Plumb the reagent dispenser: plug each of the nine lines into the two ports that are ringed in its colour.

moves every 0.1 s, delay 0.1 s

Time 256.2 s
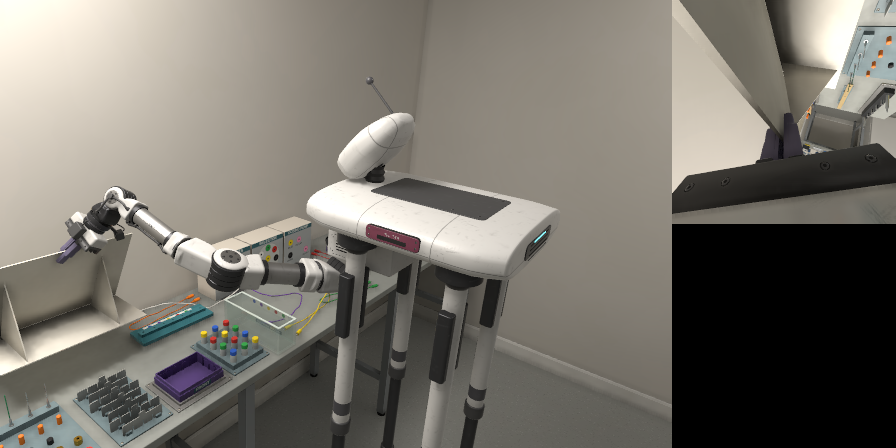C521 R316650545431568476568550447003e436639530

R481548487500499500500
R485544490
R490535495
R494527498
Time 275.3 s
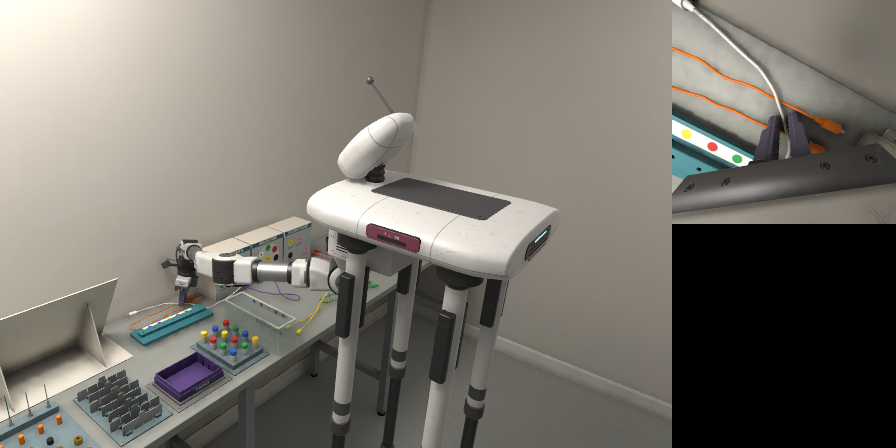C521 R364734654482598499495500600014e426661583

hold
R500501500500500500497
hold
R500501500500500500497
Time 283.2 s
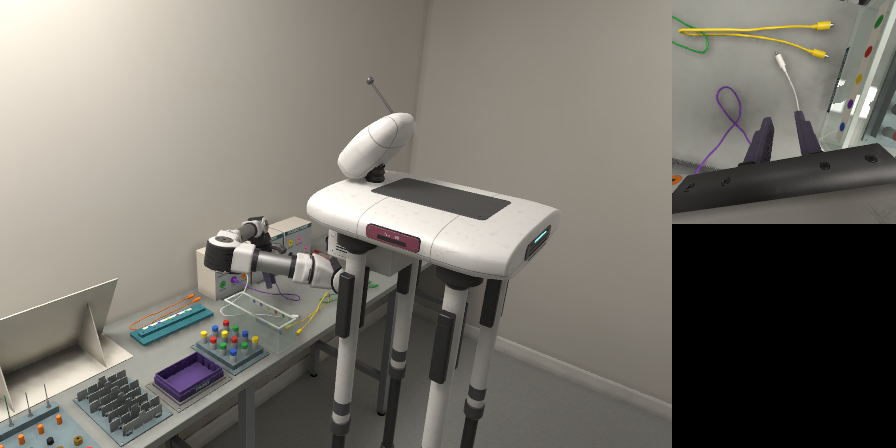C521 R453708649524597494479500402029e426641564

hold
hold
hold
hold
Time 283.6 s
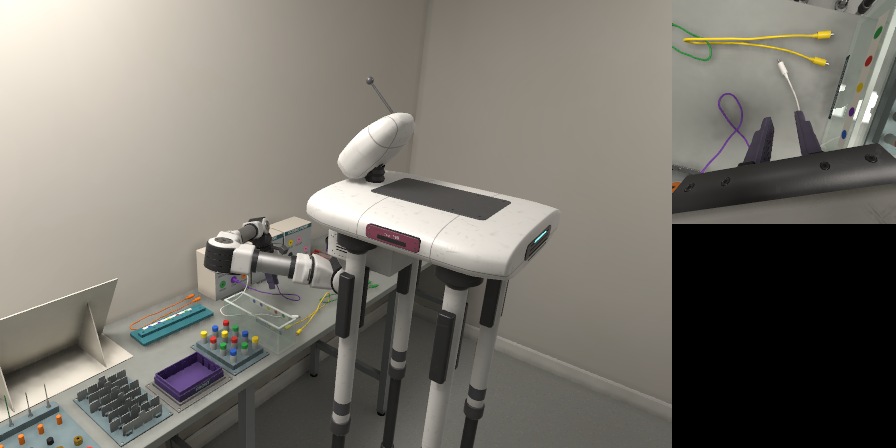C521 R453708649526597494479500402029e426641564

hold
R507505497500498497500
R516512494499495493500
R527521489498492488500
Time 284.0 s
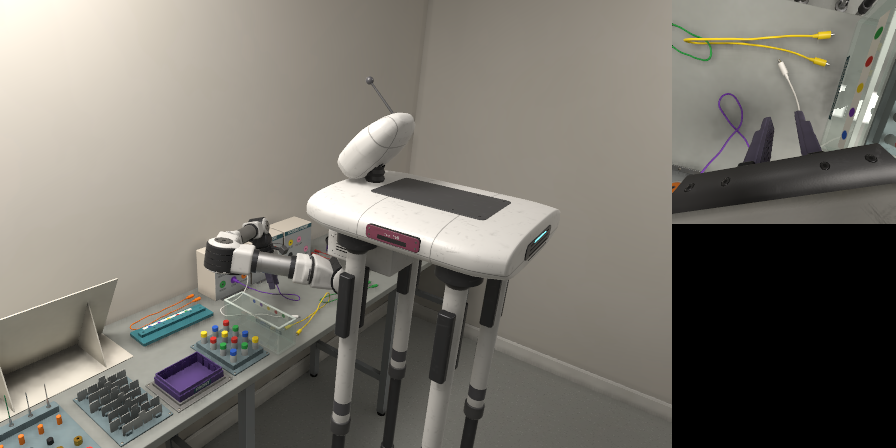C521 R455709648528596495481500402029e426643563

R534527485497490485500
R536530484497489483500
R534531485497490482500
R525532490498492483500
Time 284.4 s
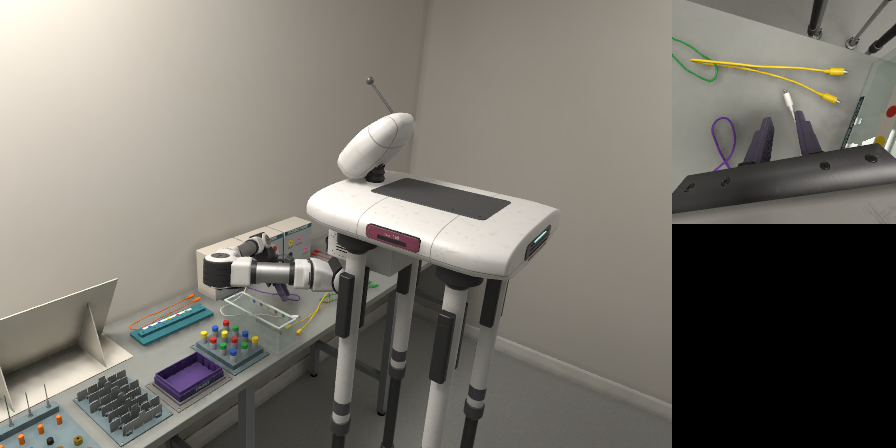C521 R468721643549587498495500400029e426657556

R516531494499495485500
R507526497500498490500
R502520499
R499514500500500499500e502512501
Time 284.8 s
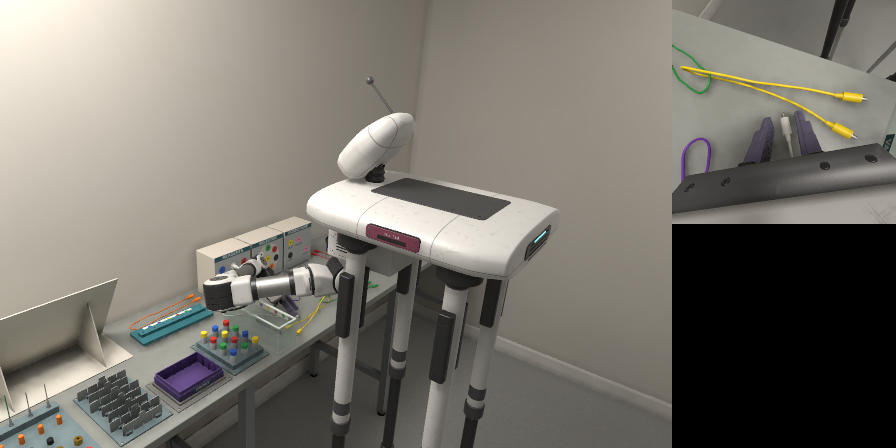C521 R474733641564577501501500400029e428668554

R499509500500500500471
hold
hold
hold
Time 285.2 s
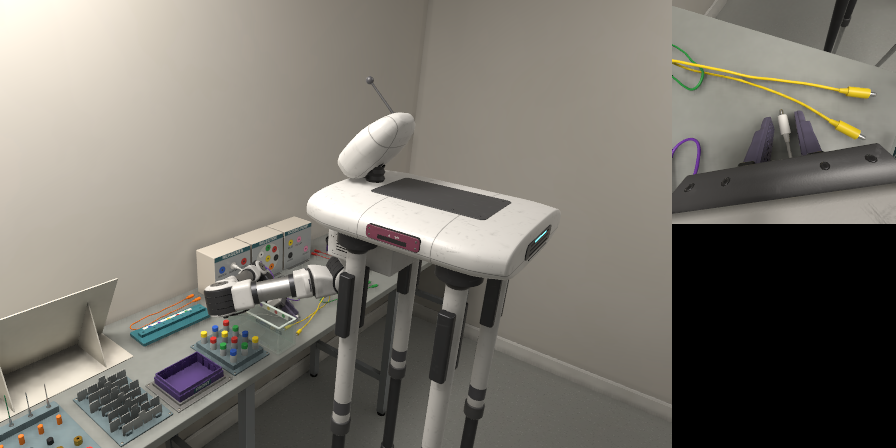C521 R474735641565576501501501400029e428670554

hold
hold
hold
hold
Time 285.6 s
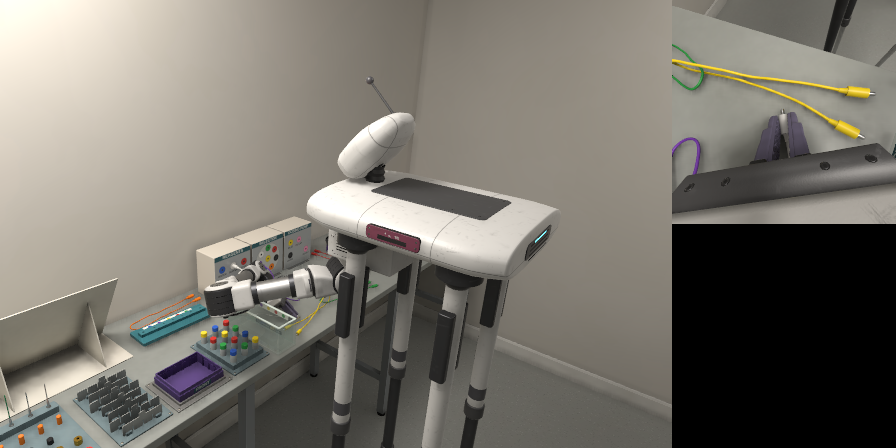C521 R474735641564576501501501400012e428670554

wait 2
R500496500
R500489500
R500477500500504502500
R500468500500509504500
R499463500501518507500
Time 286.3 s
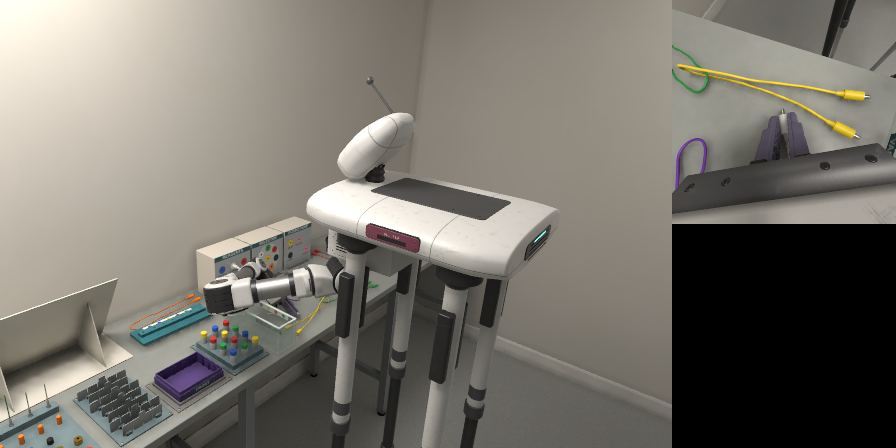C521 R474727641562578497495500400012e427664555

R499463500503528511500
R499464500505536514500
R499465501508540515500e500467534
R499467502510541514500
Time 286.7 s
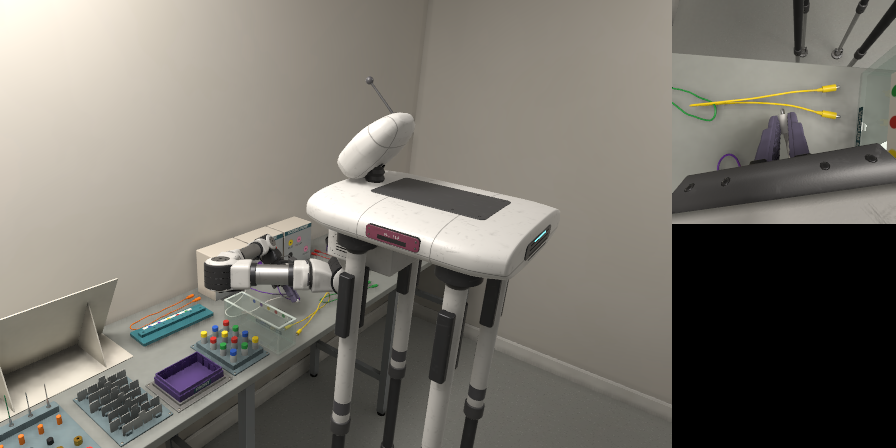C521 R474714641544588480457501410012e425650569

R498470504512541513500
R495476511512542510500
R491484519511544506500
R488493528508546502500
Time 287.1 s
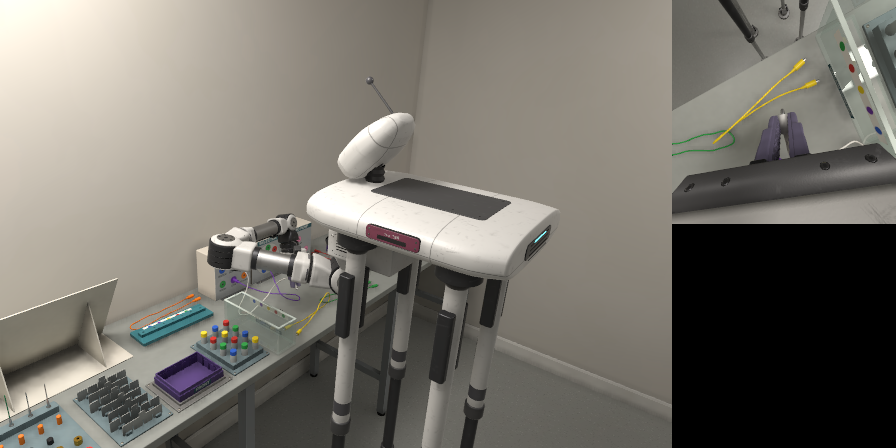C521 R472702645511597478409500458012e426641578

R485498534505547501500
R484501537502548500500
R484501538500549500500e510488532
R484501538500549500500e510487528
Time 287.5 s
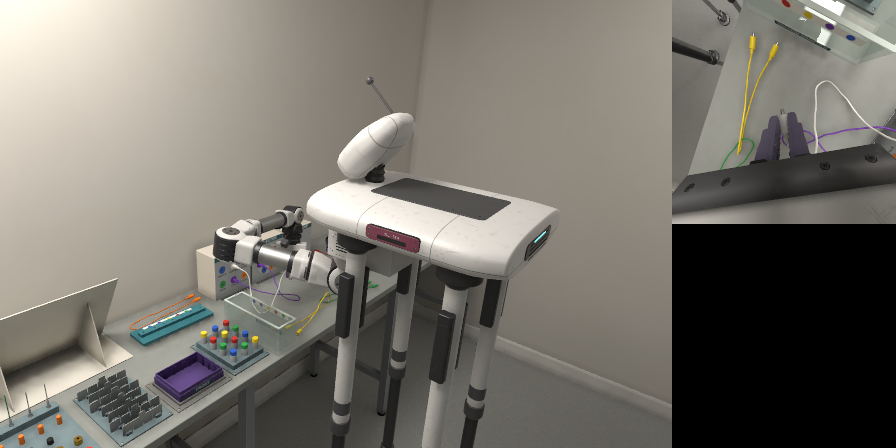C521 R466701658497598479401501516012e428641591

R484500538501549500500
R484501537500549500500
R484501536499548502500
R485500535497547506500
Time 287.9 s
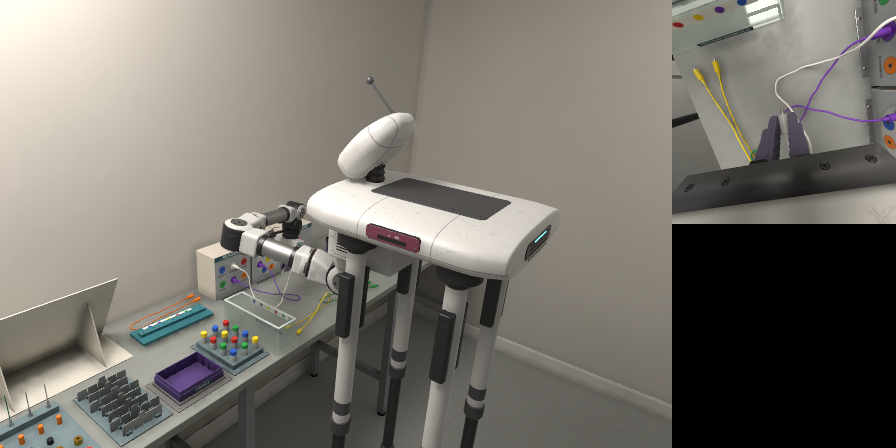C521 R458701673484598486435500576012e432639601

R486500534496545510500
R486500534497544515500
R486500533500543517500
R486500532503543517500e503495503
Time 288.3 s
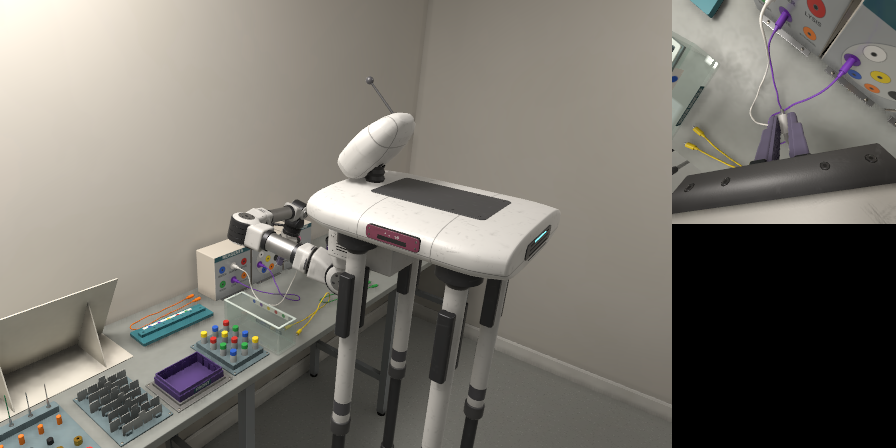C521 R452701687462592498493500600012e436635608

R486500531504541517500e496501493
R485502530506537515500
R485504528507532512500
R484507524505522507500
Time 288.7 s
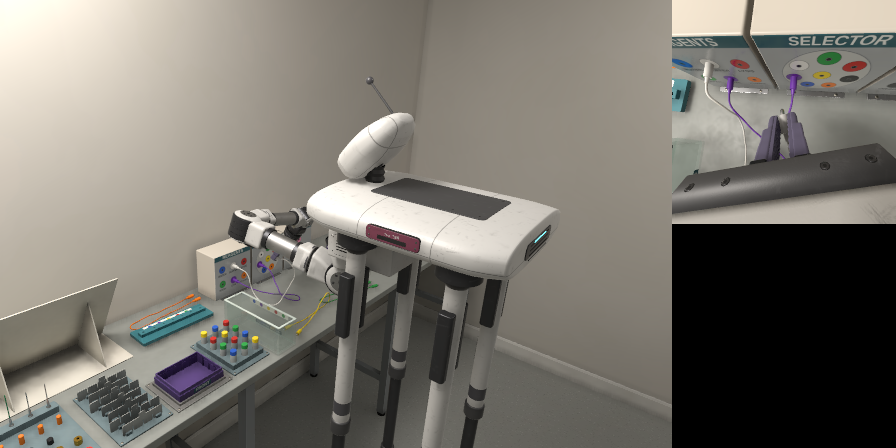C521 R444702701448579531551500586012e434635605

R484509520503513504500
R487509514
R491506508
R495503504
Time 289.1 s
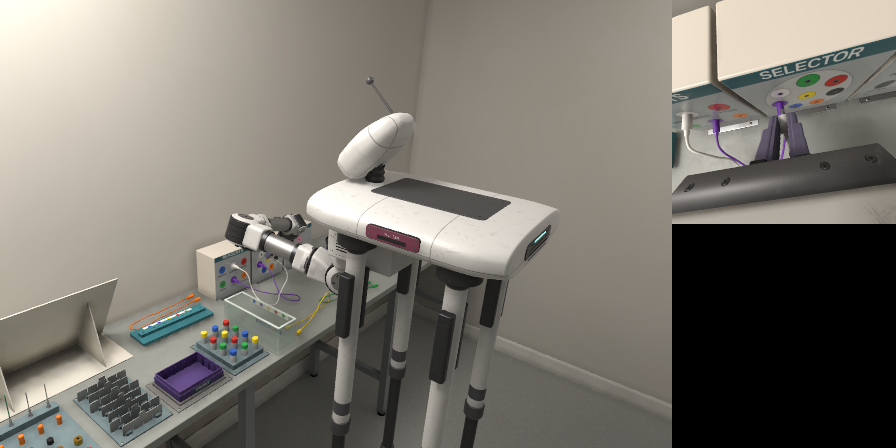C521 R438704706449577539561500580012e433638604

hold
hold
hold
hold
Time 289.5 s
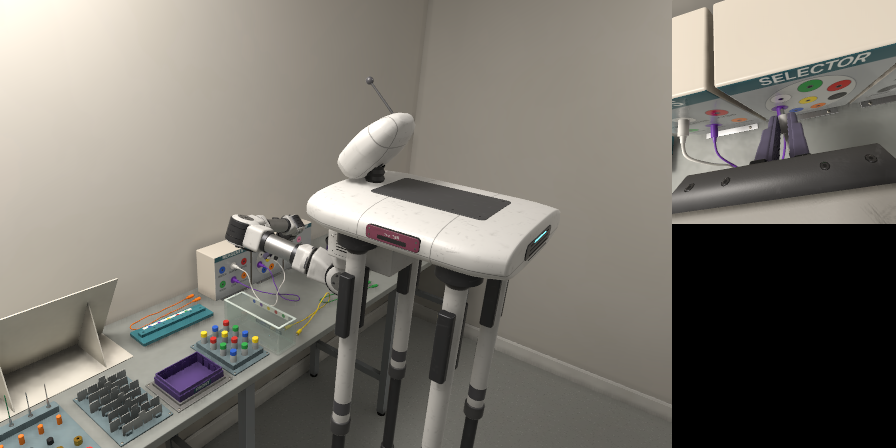C521 R437705707449577539560500580012e433638605

R500500500
R498500502
R497500503
R496500504
R496500504
R496500504
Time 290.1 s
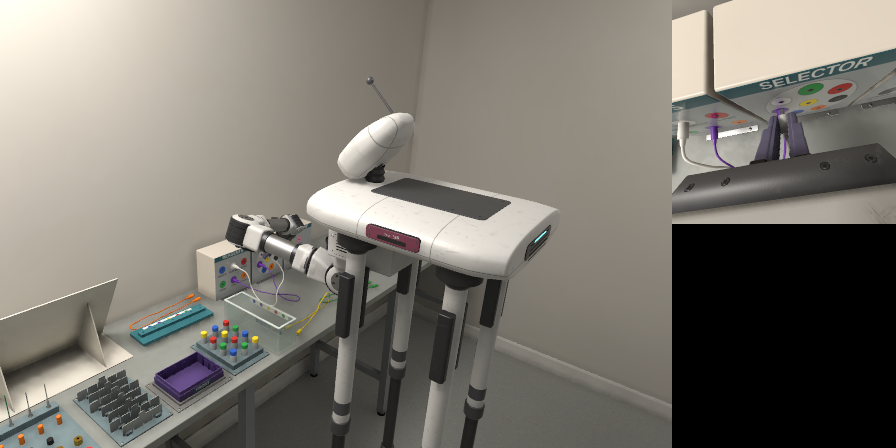C521 R436705708449577539560500580012e433638605

R496500503
R496500503
R496500503
R495500504
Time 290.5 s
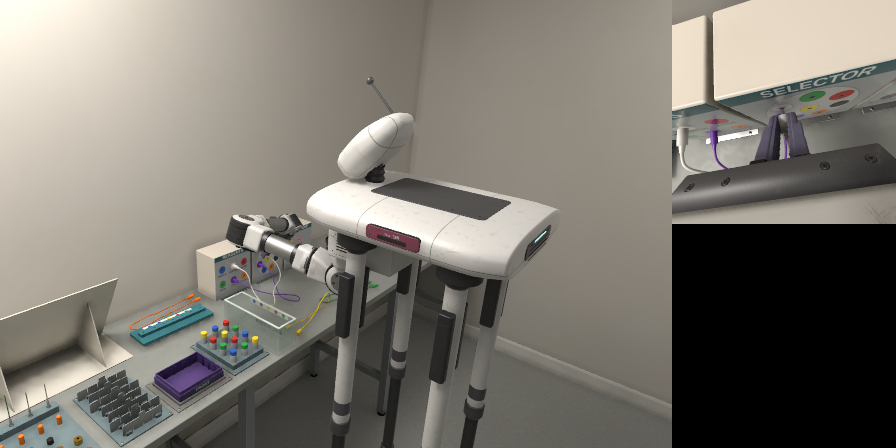C521 R435705709449577539561500580012e434639606

R495500504
R494500505
R493500506
R492500506
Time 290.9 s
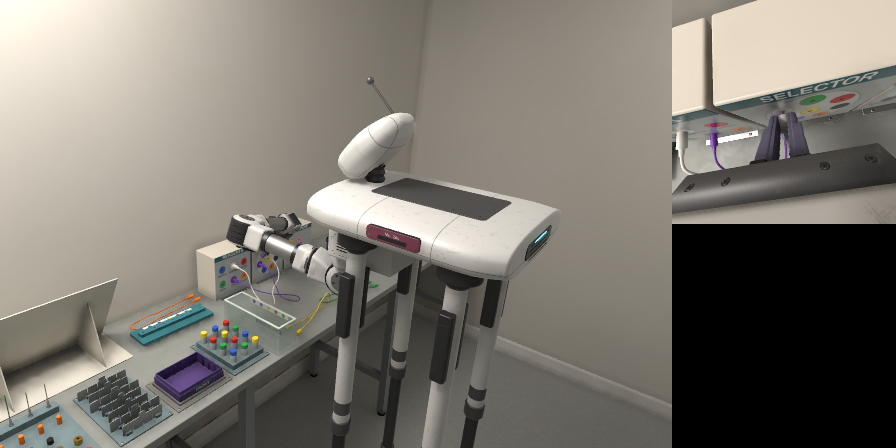C521 R434705710449577538560500580012e434639606

R491500507
hold
hold
hold
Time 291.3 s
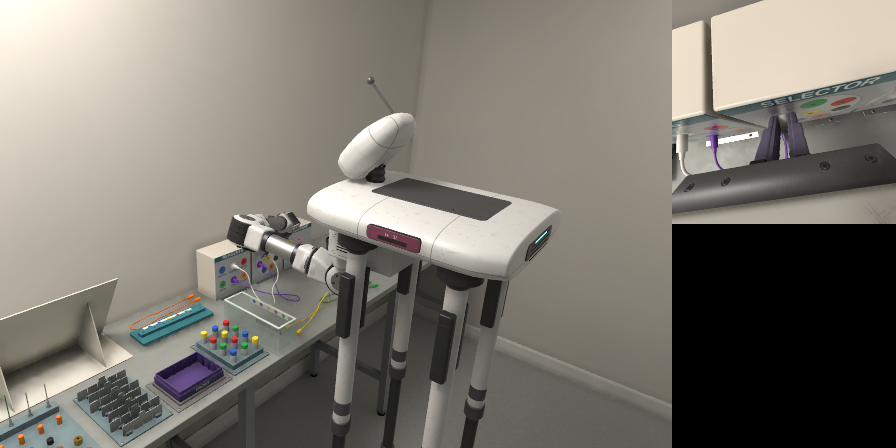C521 R433705711450578538561500580012e434639606

R497500502
R500500500502500501514
R501499499
hold
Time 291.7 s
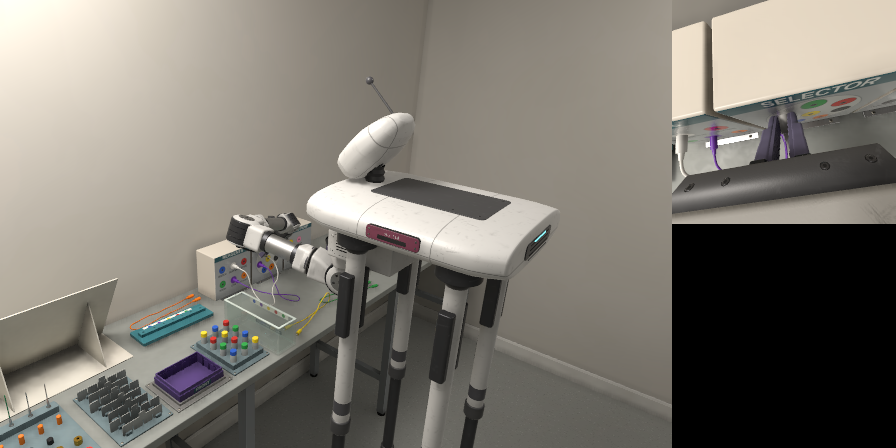C521 R433705711449577539561500580012e434639606

hold
R500500500
hold
hold
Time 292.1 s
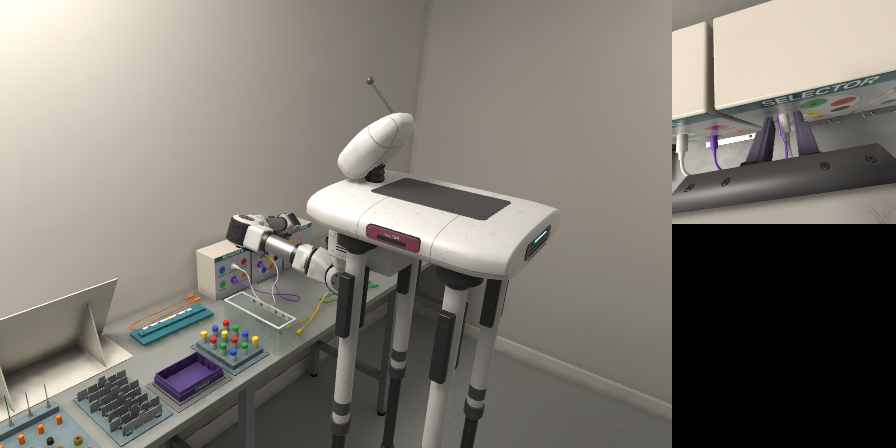C521 R433705711449577539561500580026e434639606

hold
R504496497500500500503
R507491493
R510484487500497500500
R509481482499491499500
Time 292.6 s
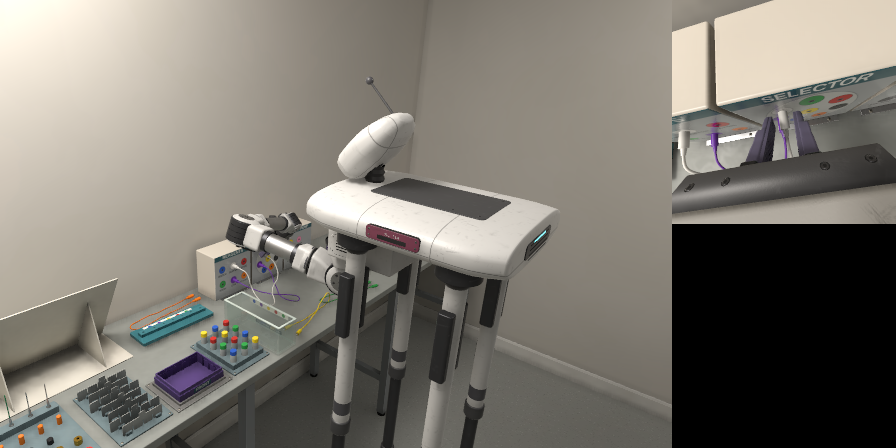C521 R435702709449577539560500580027e434636604

R502483476497481498500
R491487471496469496500e505494507
R481492467496459494500e504501509
R475495464496452493500
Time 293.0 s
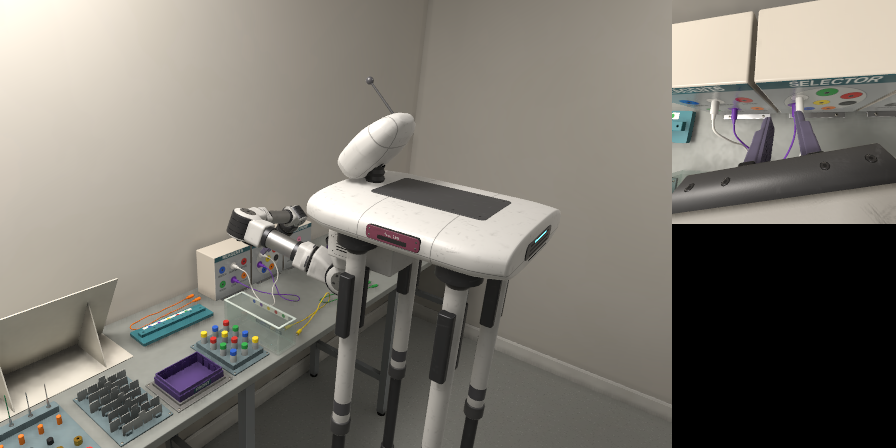C521 R435696698443580519532500595029e435633606

R472497463497449492500
R472497463499449492500e501500501
R472497463501449492500e499495495
R472496463502449492500e498489489
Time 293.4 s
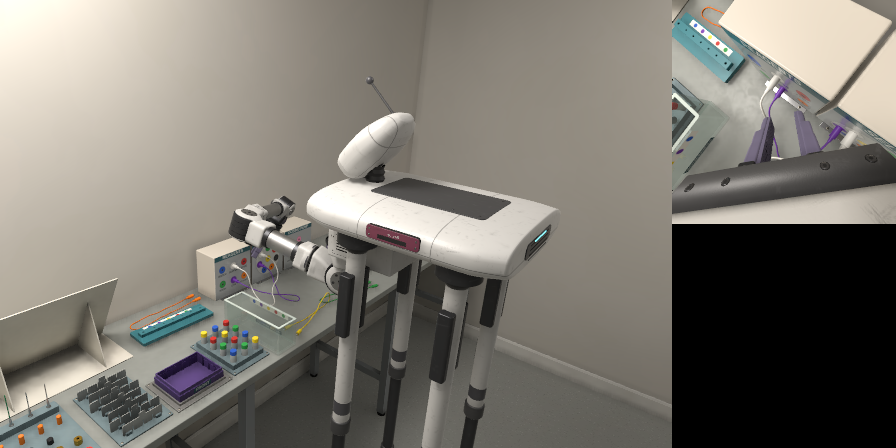C521 R425695682455587479462502592029e435633607

R472496463504449492500e494493484
R472495463505449493500e490499477
R472497463506449495500
R472497463507449496500
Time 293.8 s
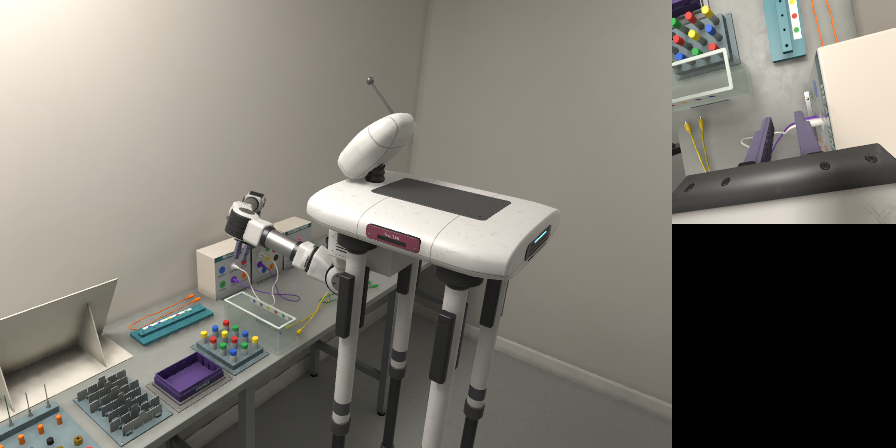C521 R414693667488592464410505544029e432632598

R473497463508450497500
R473496464508450498500
R473497466508449500500
R474498471508449502500
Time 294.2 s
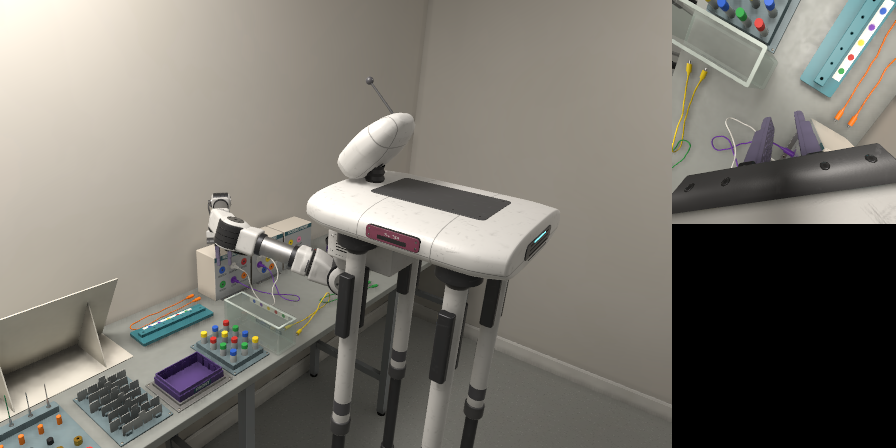C521 R404691651514596476404508474029e428633579

R477501482506449502500
R479504495505448501500
R481508509504448501500
R483510517503448501500e498507495
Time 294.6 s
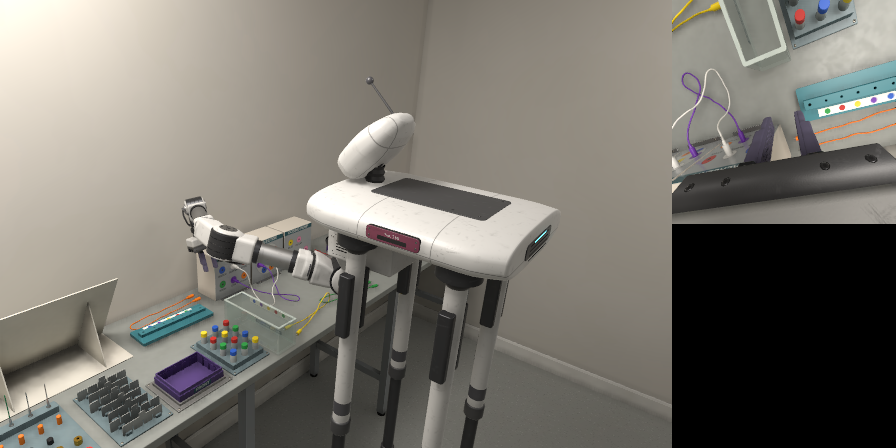C521 R394692644522598499447511416029e427635568

R484510521502449501500e499508497
R484510520502448501500e500502496
R484510520503448502500e500497497
R484511520503448503500
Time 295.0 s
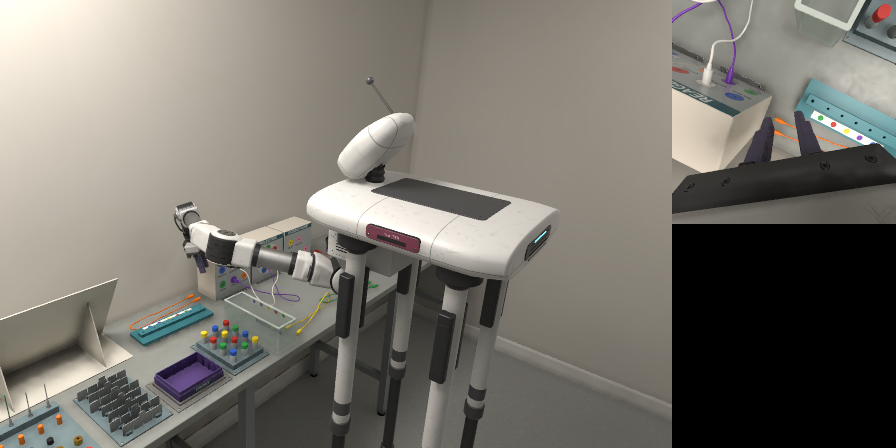C521 R386697653513597519526515405029e427636567

R482514521503451502500
R480520522504456500500
R476529522508464497500
R475536521511473495500
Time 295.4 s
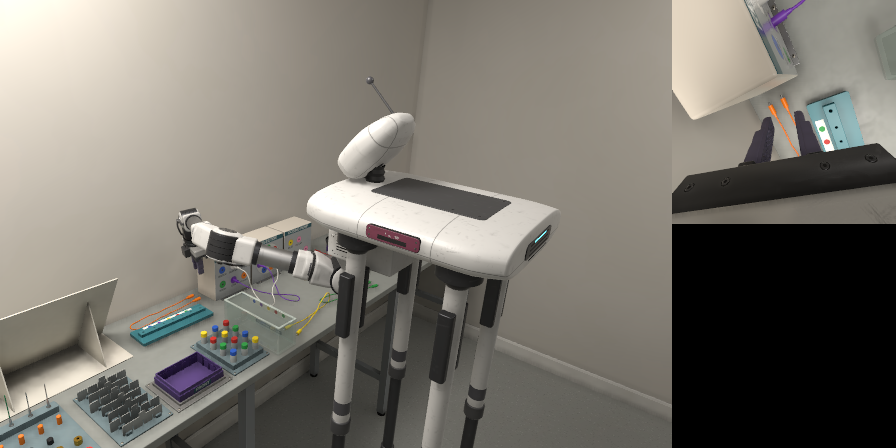C521 R377705662498596529577520439029e427638570

R479534516510483495500
R485525511508490497500
R492513505505496499500
hold
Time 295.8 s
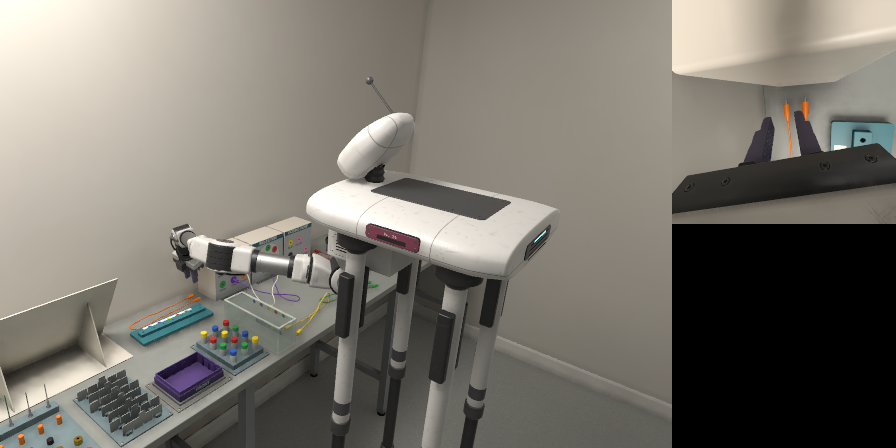C521 R370715666497592540587522456029e425647572

hold
R500500500500500500500
R500502501501500499493
R500509502504501497500
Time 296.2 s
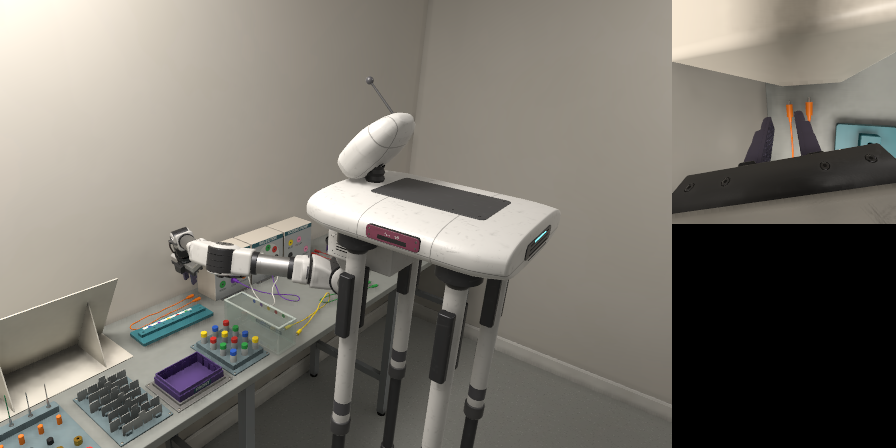C521 R370716667497591541587523456029e425648572

R499518504508501495500
R498530505512502493500
R497536507515503492500
R498534505512502493500
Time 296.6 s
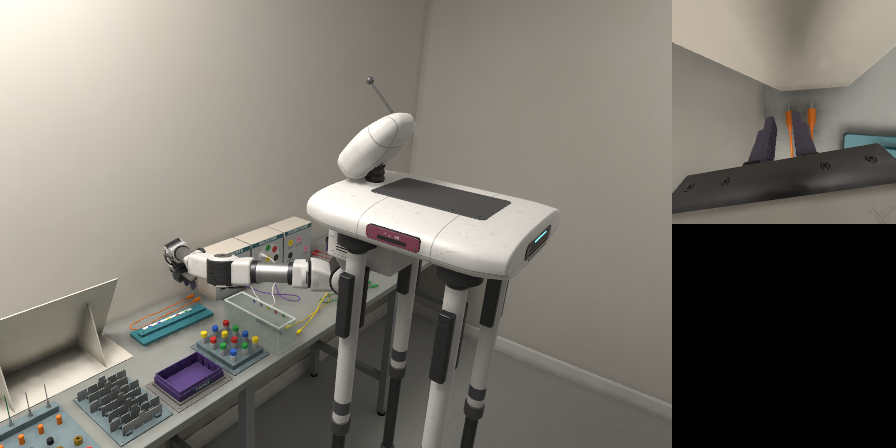C521 R369726668506584555588522457022e425662571

R499525503507501496500
R500515501
R500510500
hold
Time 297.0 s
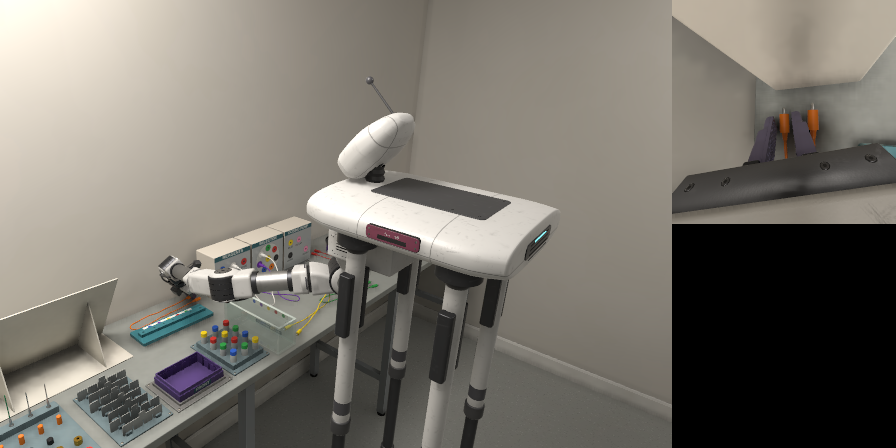C521 R368733669509579560588522458022e426669572

hold
R500505500499500500478
hold
hold
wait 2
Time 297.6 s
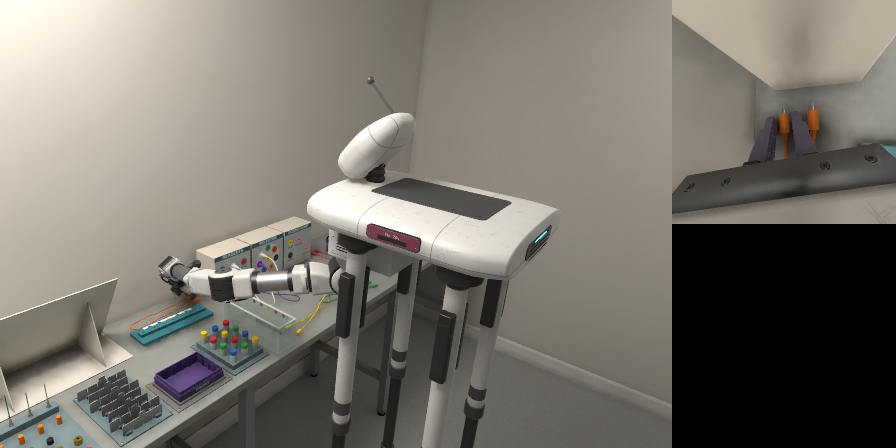C521 R369733669510580560588521457014e426669573

hold
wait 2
R499498500
R499489500
R502475497499504500500
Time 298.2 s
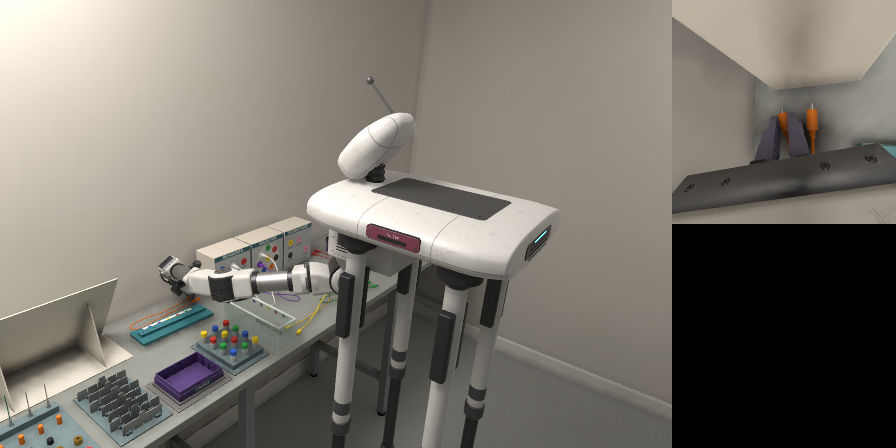C521 R368731669509580559588522457012e426668572

R507464491497511500500
R514461482494522500500
R521462475491533501500
R526464469489541502500
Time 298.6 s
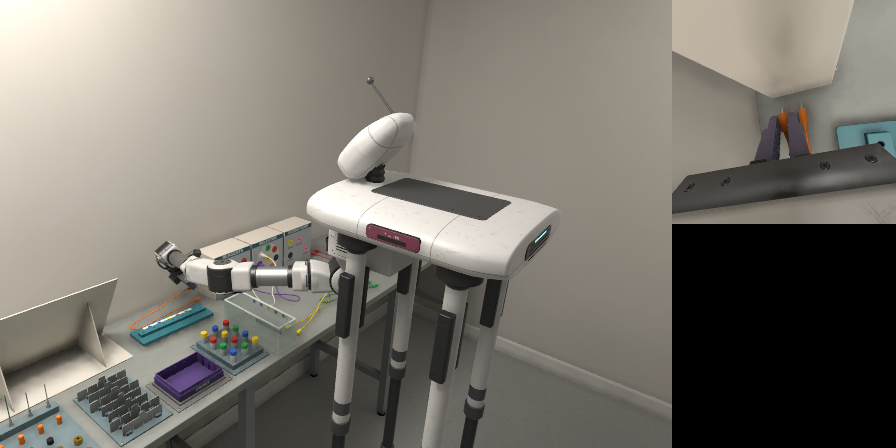C521 R374717662524584549572518433012e425659572

R529463466488546504500
R530463464488548506500
R530464464489548507500
R526464468492548507500
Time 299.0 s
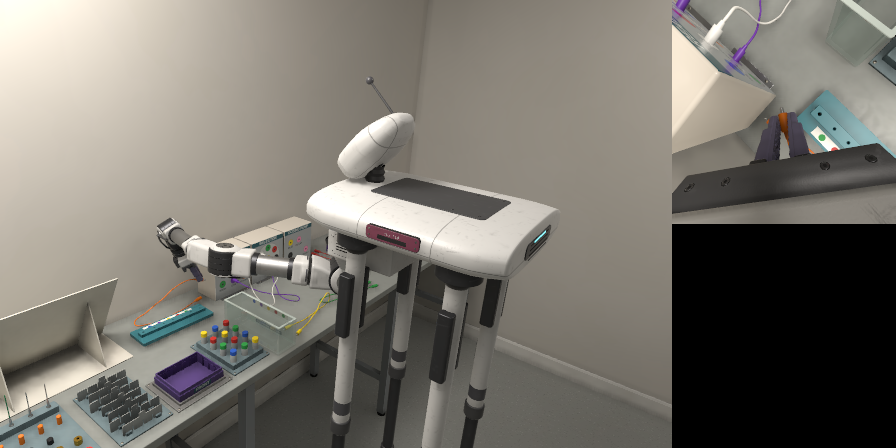C521 R387702649537592513514508401012e425646575

R520462473494549506500
R509460485495550502500e508470518
R498458496495551498500e512472537
R489457504495551495500e516474552
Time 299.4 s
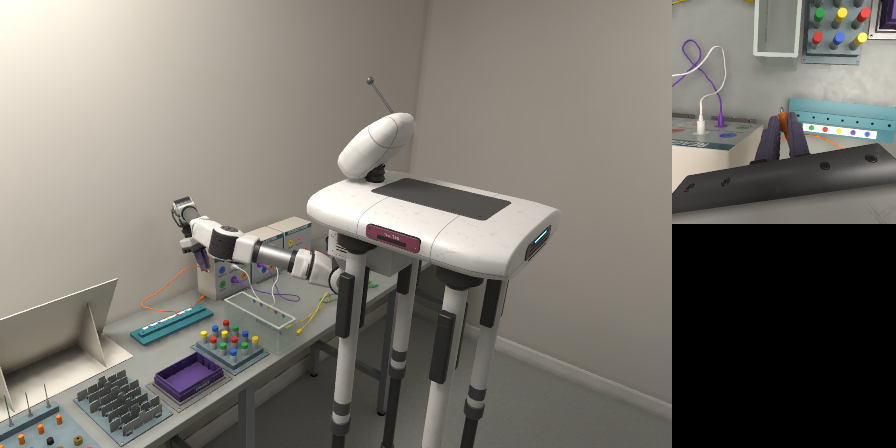C521 R392686643530594482447501415012e428634581

R485457508494551495500e523472556
R484456509493550496500e529468557
R484454509492551497500e532469548
R484453509491551498500e528473534
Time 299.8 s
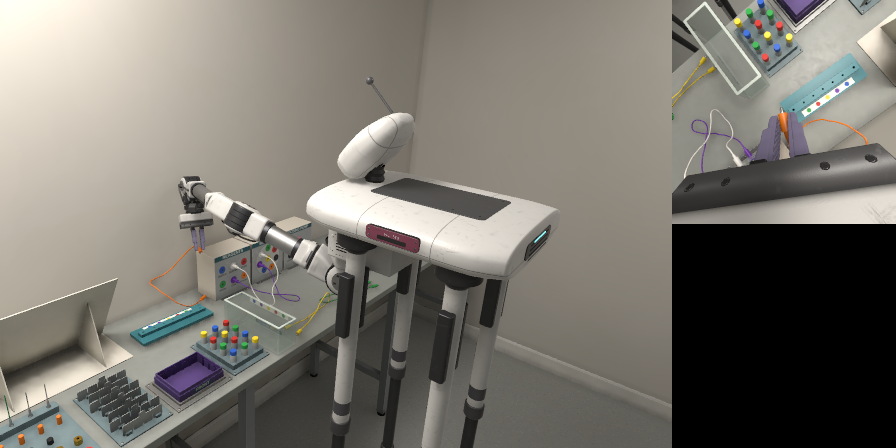C521 R385666646509589455402501481012e438622604

R484454509491551500500e520474515
R485456509492551501500e513471496
R487456509493550502500e508469481
R491454509493548503500e500475470
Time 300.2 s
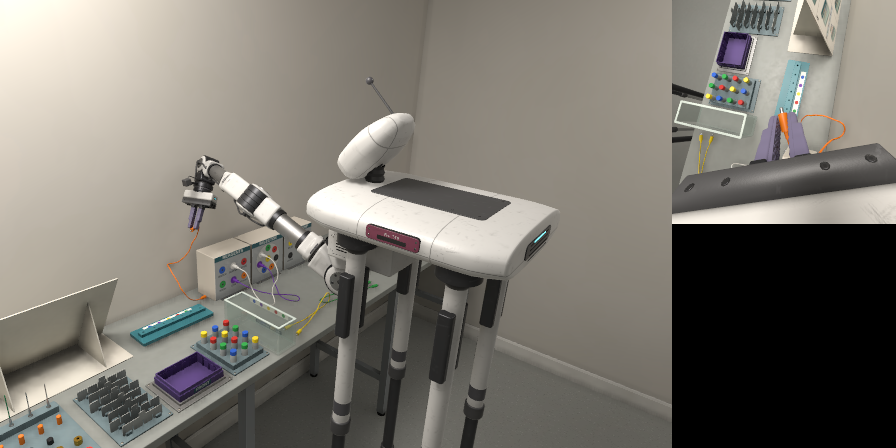C521 R380650649477583450409500542012e444611605

R494450510494545504500e493484465
R496443510496542505500e491490465
R497436509497539505500e494492469
R499432509498538505500e496493473
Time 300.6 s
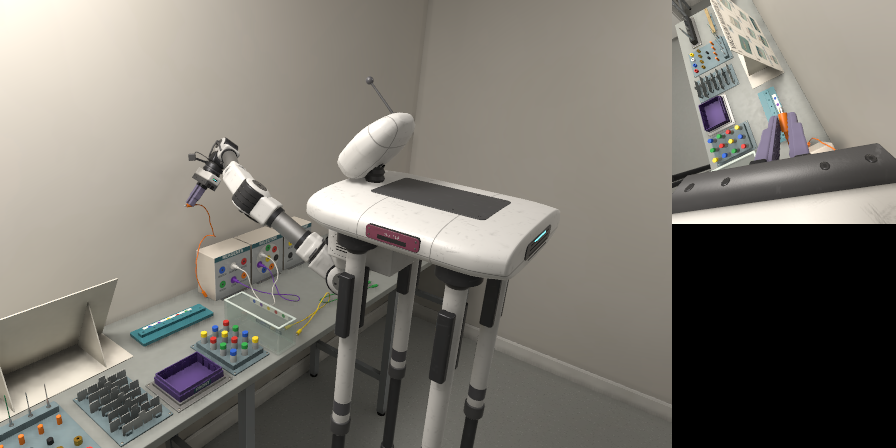C521 R378627653445577469450500587012e442605591

R502431509498537505500e498493476
R503431509499537506500e499494478
R505430509500537506500e500494482
R508430511501537506500e501495488
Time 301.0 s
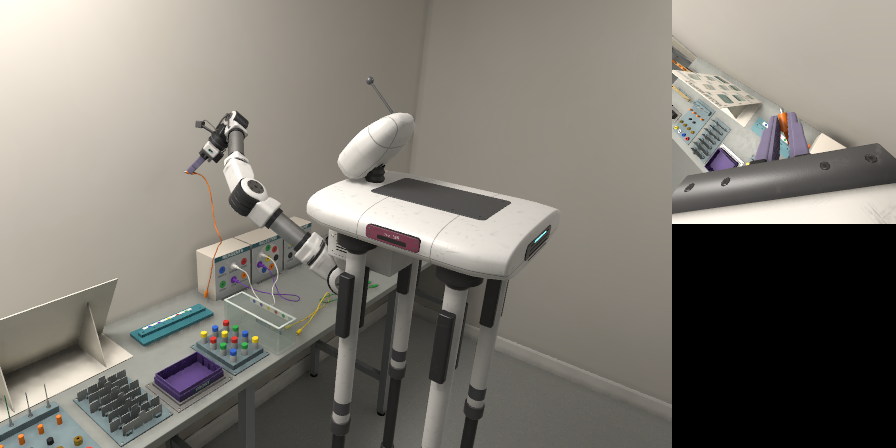C521 R380598656430571501502500600012e442603582

R511431513502537506500e503495496
R517436515502535505500e505496506
R523442518503532505500e506496516
R531457521503524504500e506497519
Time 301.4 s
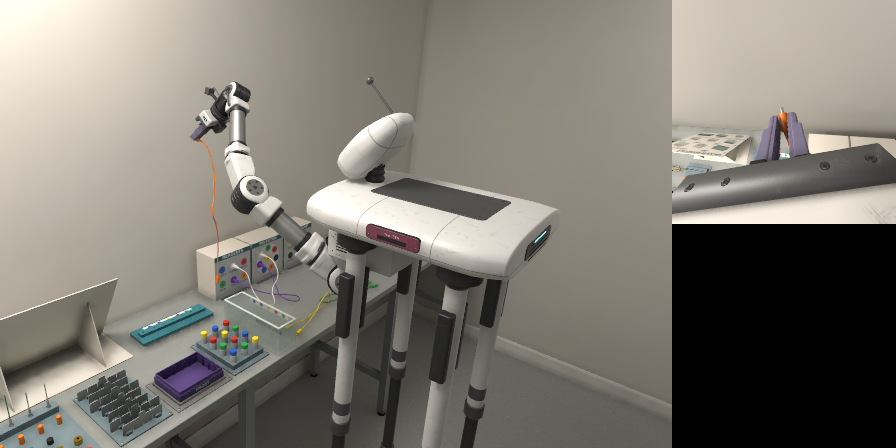C521 R387570662433564538549500587012e444600583

R537473524503516504500e505499517
R544487527503508503500e504500514
R549496529503503503500e504500514
R555500530503500503500e506500518
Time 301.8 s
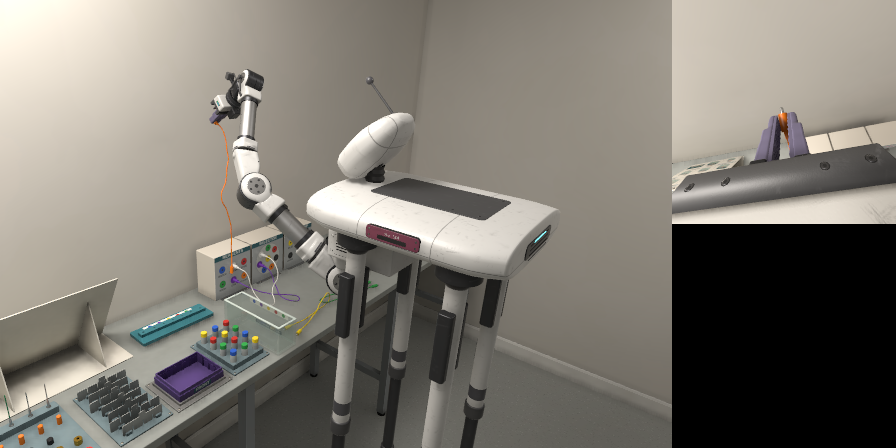C521 R403563673436559550561500579012e446600590

R559500532503500503500e509500525
R562500532503500502500e513500531
R564499533503500502500e517500536
R564499533502500503500e522500539
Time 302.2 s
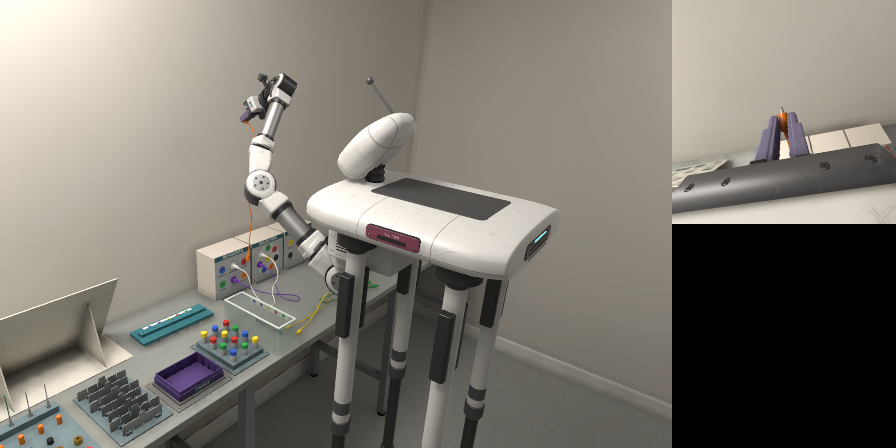C521 R428562687434554552561499579012e450600602

R564499533502500503500e527500541
R564500532503500503500e530501541
R563499532503500503500e535501541
R560499531503500504500e538501538
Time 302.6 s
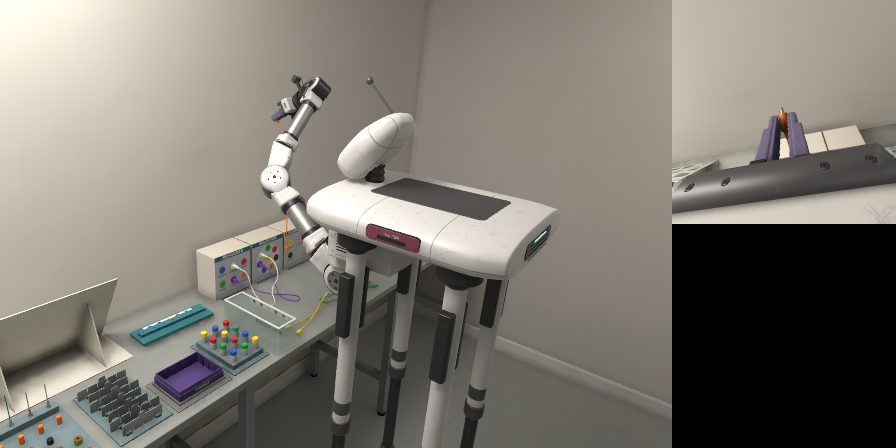C521 R456562704431549553561500579012e462600619

R557499529503500504500e540501534
R552500526503500503500e538502529
R546499522502500503500e536501524
R538500519502500502500e532501519
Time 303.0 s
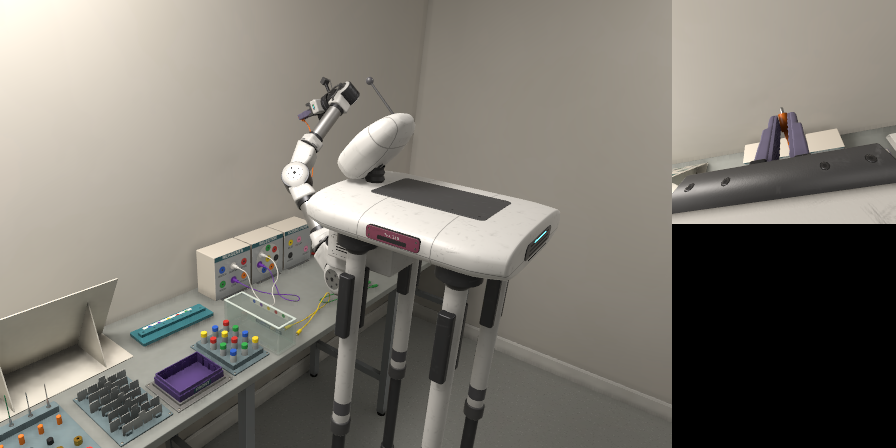C521 R474562714429545554561500580012e477601632

R531500516501500502500e528501515
R523500512e523502511
R517499508e518501507
R510500505
